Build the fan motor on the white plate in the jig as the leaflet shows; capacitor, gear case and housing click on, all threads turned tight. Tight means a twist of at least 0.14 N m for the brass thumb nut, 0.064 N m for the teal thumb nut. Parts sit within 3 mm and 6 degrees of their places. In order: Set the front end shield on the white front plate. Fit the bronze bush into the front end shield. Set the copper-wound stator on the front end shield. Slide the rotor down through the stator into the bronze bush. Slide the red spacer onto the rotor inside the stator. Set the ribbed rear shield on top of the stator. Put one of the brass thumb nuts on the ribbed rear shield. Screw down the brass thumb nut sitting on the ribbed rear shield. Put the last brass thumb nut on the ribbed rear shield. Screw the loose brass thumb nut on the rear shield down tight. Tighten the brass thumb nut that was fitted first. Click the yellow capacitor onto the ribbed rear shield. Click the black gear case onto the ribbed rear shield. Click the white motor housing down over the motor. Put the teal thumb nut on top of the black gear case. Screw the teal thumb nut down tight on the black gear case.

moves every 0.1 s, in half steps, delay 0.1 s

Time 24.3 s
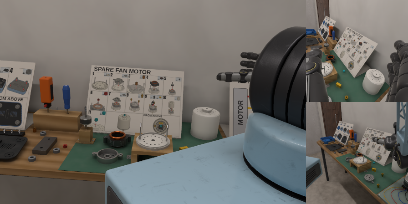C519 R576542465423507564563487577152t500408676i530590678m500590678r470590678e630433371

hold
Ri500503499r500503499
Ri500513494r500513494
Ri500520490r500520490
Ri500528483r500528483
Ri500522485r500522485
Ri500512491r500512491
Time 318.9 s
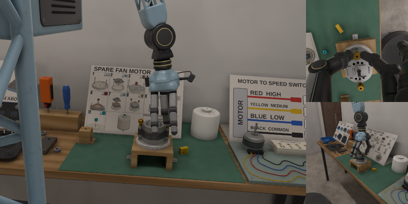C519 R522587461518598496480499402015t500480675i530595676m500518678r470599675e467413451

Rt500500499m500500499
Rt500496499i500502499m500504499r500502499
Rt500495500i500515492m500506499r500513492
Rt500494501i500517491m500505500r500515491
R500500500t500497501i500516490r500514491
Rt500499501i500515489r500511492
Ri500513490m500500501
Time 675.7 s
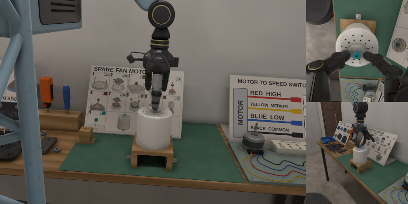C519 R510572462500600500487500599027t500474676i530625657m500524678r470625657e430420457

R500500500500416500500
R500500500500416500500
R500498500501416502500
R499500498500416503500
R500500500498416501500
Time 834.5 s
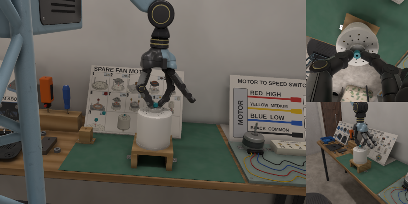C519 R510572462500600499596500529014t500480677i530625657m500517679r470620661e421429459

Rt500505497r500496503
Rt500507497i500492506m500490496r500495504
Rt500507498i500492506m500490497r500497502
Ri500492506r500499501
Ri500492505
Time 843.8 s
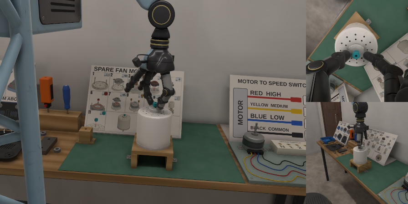C519 R510572462500600500449500586027t500474676i530624657m500524678r470624657e433417456

R500500500500582500500
R500500500500582500500
R501500502500584500500
R500500500500584500500
R500500500499584498500
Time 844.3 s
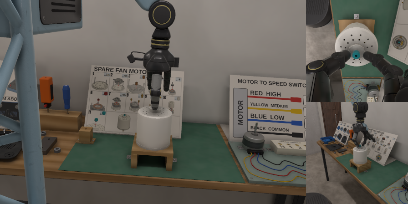C519 R510572462499600500524500597027t500474676i530624657m500524678r470624657e429421457

R502500499499584498500
R502500499500584500500
R500500500500584500500
R500500500500584500500e476524506
R500500500500582500500e472530506
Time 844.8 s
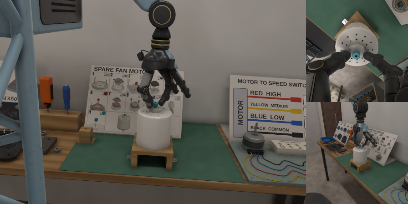C519 R510572462499600500585500552027t500474676i530624657m500524678r470624657e425425458

R500500500500558500500
R500500500500526500500
hold
hold
R500496500
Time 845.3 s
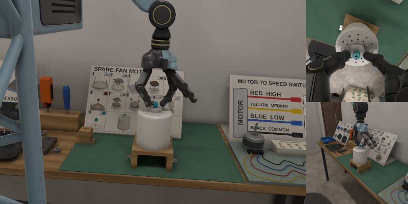C519 R510572462499600500596501527027t500474676i530624657m500524678r470624657e423427459

R502496499500498497500
R500496497
R499498498500500500500
R500500500
hold
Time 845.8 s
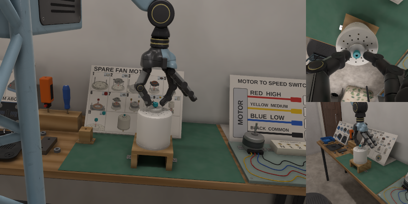C519 R510571462500600500596500528027t500474676i530624657m500524678r470624657e423427458

hold
hold
Rt500503500m500497500
Rt500504500m500496500
Rt500504500m500496500
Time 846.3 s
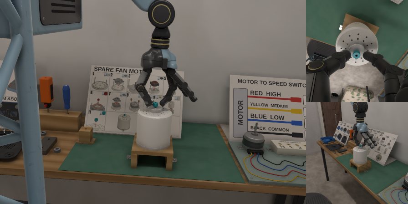C519 R510571462500600500596500528023t500476676i530624657m500522678r470624657e423427458

Rt500504500m500496500
Rt500504500m500496500
Rt500504500m500496500
Rt500504500m500496500
Rt500501500m500498500
Rt500503499i500496503m500494498r500496504
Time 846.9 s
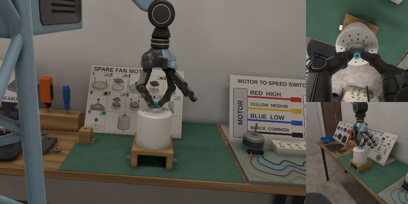C519 R510571462500600500596500528015t500480676i530624657m500518678r470624657e423427458

Ri500493506m500493497r500493506
Rt500505498i500492506m500491497r500493506
Ri500492506m500492497r500492506
Ri500492506r500492506
Ri500492505r500492506
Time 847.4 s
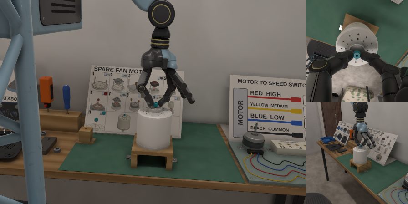C519 R510571462500600500596500528013t500480676i530614665m500517678r470614665e423427458

Ri500492505r500492505
Ri500492505r500494504
Ri500493504
Ri500494504r500496502
hold
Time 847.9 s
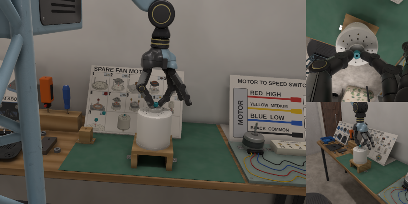C519 R510571462500600500596500528013t500481676i530602672m500517678r470606671e423427458

R500500500500482500500e513484497
R500500500500448500500m500493498r500497502
R500498500500424500500
R500500500498416501500
R498500501498416501500
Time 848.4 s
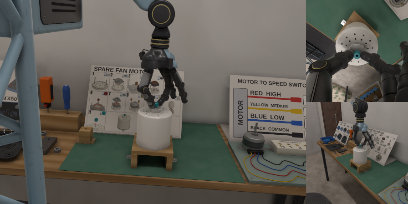C519 R510571462500600500572500569013t500481676i530601674m500517678r470601674e426423458

R500500500498416501500
R500500500501416502500r500501499
R500500500501416502500
R500500500500416500500
R500500500498416501500r500499500
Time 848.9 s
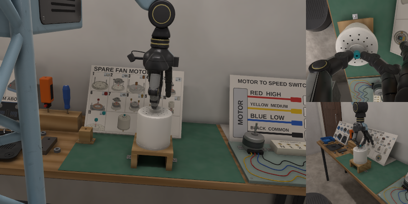C519 R510571462500600500503500600013t500481676i530600674m500517678r470602673e430419457

R499500498498416501500
R499500498500416500500
R500500500500416500500
R500500500498416501500
R500500500498416501500
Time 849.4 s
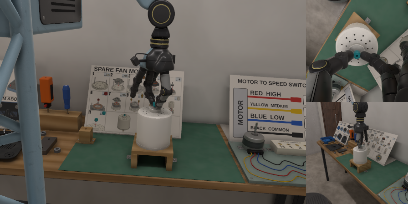C519 R510571462500600499432500573013t500481676i530600674m500517678r470600674e434415456

R500500500500416500500
R499500498501414502500
R500500500501414502500
R500502500498412501500
R500500500500412500500
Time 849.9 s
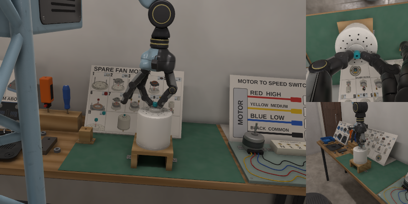C519 R510571462500600499400500503013t500481676i530600674m500517678r470600674e440410453

R499500498500412500500
R502500499500414500500
R500500500498414501500
R498500501500412503500
R499500498500410503500
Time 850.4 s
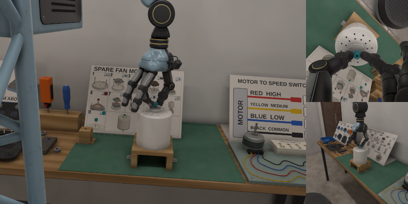C519 R510571462501600499429500430013t500481676i530600674m500517678r470600674e448405450

R502502499501410502500
R500502500500408500500
R499500498500406500500
R497500500500402503500
R500502500500398503500
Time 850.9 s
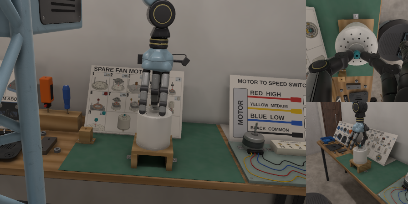C519 R510571462501600500508500400013t500481676i530600674m500517678r470600674e460399446

R500502500501396502500e562480472
R500500500501394502500
R500500500500420503500
R500502500498462501500
R498502501500492500500
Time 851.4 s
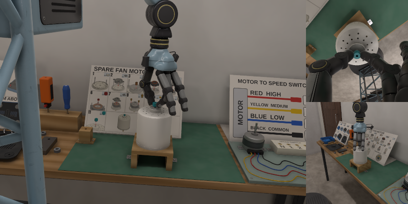C519 R510571462500600500574499433013t500481675i530600674m500517678r470600674e470396441

hold
hold
hold
hold
Rt500502500m500496499
